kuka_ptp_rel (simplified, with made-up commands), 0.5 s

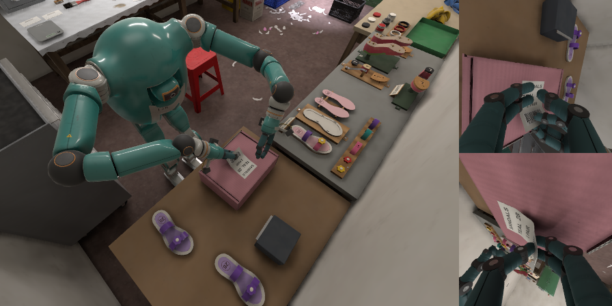R joints 103 64 -84 113 -107 32 65, 538 -7 898, 35 63 -69, -85 -10 -52, 0, tips 0 -8 144, 12 5 146, -12 4 146. L joints 85 48 -39 84 -92 74 -33, 619 51 939, 19 -60 -77, 11 -77 63, 4, tips 0 11 145, 12 -10 147, -12 -10 147. Torso joints 409. Base. Camera 803 -327 1627, -34 38 -86, 73 68 1

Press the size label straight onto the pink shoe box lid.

R: PTP_REL {A1 0.13, A2 0.65, A3 -0.49, A4 -1.05, A5 5.09, A6 -1.43, A7 -6.85}
L: PTP_REL {A1 0.27, A2 -6.67, A3 -4.39, A4 -1.18, A5 -6.33, A6 -4.62, A7 5.22}
L: GRIP(3.8)
